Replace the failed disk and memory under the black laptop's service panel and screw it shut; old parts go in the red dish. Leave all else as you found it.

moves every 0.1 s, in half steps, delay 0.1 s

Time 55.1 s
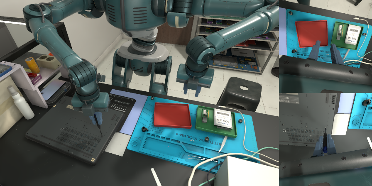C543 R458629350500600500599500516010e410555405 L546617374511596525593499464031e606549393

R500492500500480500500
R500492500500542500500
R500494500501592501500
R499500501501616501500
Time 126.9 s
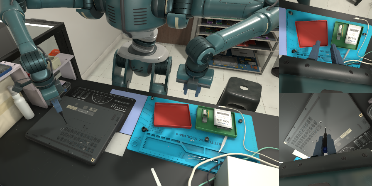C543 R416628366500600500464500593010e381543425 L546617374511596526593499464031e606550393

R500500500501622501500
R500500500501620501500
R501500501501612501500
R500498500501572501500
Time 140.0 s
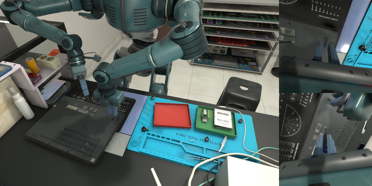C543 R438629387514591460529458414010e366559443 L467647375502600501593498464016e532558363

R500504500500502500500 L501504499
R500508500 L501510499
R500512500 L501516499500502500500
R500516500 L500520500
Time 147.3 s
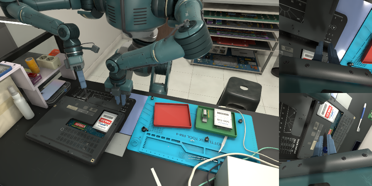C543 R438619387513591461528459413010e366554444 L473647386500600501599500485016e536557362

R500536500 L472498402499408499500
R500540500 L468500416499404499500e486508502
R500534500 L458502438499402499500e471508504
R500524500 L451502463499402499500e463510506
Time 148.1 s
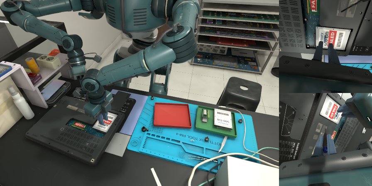C543 R439629387513591461528459413010e367560443 L458647365501600500546499589016e526561364

L494506500500488500500
hold
L500500500500500500500
hold
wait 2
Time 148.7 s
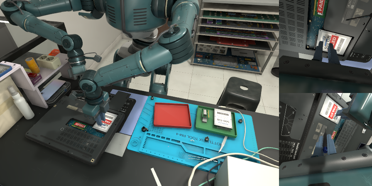C543 R438629387513591461528459413010e367559443 L456648365501600500537499593016e524562364

hold
L500498503
L501498504
hold
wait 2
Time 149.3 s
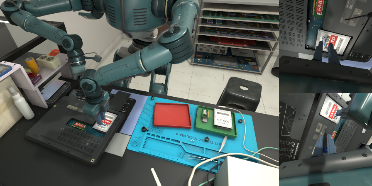C543 R438629387513591461528459413010e367559443 L456648366501600500537499593016e524562364

R500502500 L501504499
R500506500 L501510499
R500512500 L501518499501500499500
R501518499 L500522500
R501520499499502499500e502504496 L500520500500502497500
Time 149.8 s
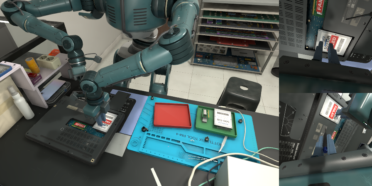C543 R438630387513591461528459413010e367560442 L456650365501600501537499593016e524563364

R500524497e504510496 L500518497
R500526497e504514496 L500512497
R500528494e505512493 L500508497
R500530494503500500500
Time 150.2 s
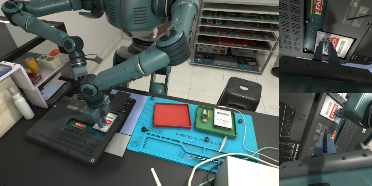C543 R439631388513590459527457414010e367561443 L456653366502600501538499592016e522565365

L500504497
L500504497503500500484
hold
hold
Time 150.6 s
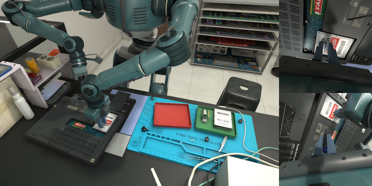C543 R439631388513590458528456415010e367561443 L457653365502600501538499592006e523565365

hold
hold
L500500500
L500496500
L500490500
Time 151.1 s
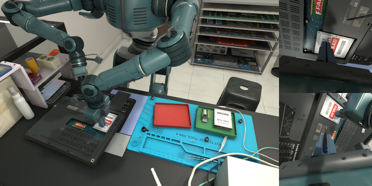C543 R439631388513590458528456415010e367561443 L457653365502600501538498592002e523565365

L499482499
L499474499
L499466499
L500478497
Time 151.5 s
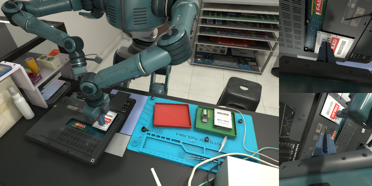C543 R439631388513590458528456415010e367561443 L457649366502600501538498592002e524563365

L499484496
L499488496
L497492497
L499498499
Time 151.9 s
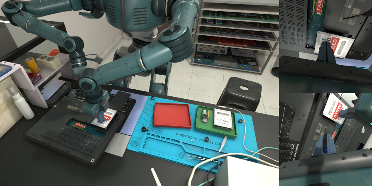C543 R439631388513590458528456415010e367561443 L457646366502600501538498592002e524561364

hold
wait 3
L499502496
L497504494
hold
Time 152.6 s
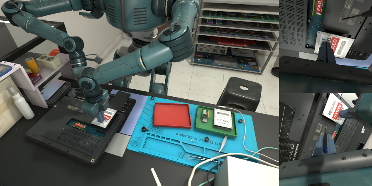C543 R439631387513590457528455415010e367561443 L456646365502600501538498592002e524561364

hold
hold
R499524496 L516498499
R499518496 L537492505
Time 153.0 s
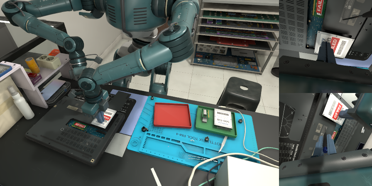C543 R439631387513589457528455415010e367561443 L456646366502600501538498592002e524561364

R500510497 L565486509500504500500
R499500499 L588482515500512500500
R493492498 L601484520500534500500
R483484499 L604490520500558500500
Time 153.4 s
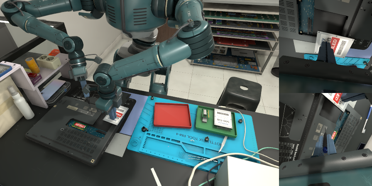C543 R439631387513590460527457414010e367560442 L472643368502600501544499590002e536557362

R467484500 L604498520500582500500e590476505
R457488500 L602504521500598500500e590480511
R449492500 L601508523499602501500e593482517
R449494500 L601508520499598501500e594488524
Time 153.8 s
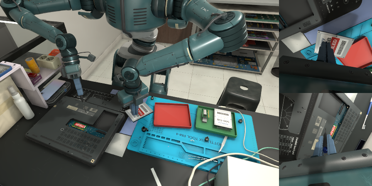C543 R430627387513591460528458414010e363557451 L496643373500600500592500538002e562552364

R446498500 L601510520500584500500e603512534
R446502503 L598516520500564500500e609530545
R447506504 L594522518500536500500e606534553
R453506504 L584522516500514500500e593536559
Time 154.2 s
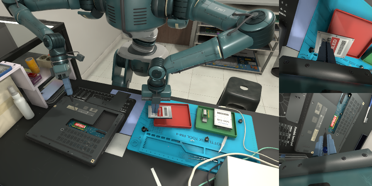C543 R420627387513591460528458414010e361556458 L515645377499600500600501493002e579554370

R463508504 L566520514499504499500e571526549
R477504502 L545512508e541512533
R487504501 L522506504
L507502502501500499500
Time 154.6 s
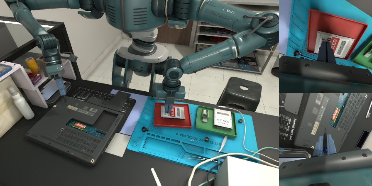C543 R413629388513591460528458414010e359556465 L528649380499600499599500490002e595559381

hold
hold
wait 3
L501498501
hold
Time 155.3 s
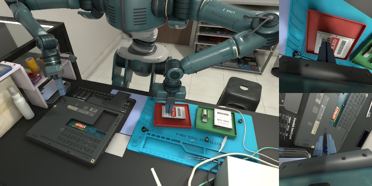C543 R412629388513591460528458414010e359556465 L528649380500600500599500490002e595559381

hold
hold
L497506494
L495512488
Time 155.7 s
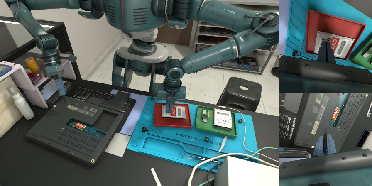C543 R412629388513591460528458414010e359556465 L528648380500600500599500490002e595559381

L494522484
L494528484
L496528490
L499524496
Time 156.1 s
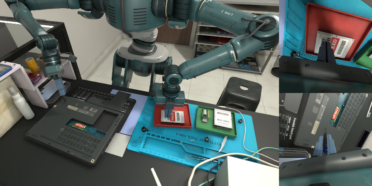C543 R412629388513591460528458414010e359556465 L527654376500600500599500490002e592561379

L501516499
L500512500
hold
hold
L500512500499500501514
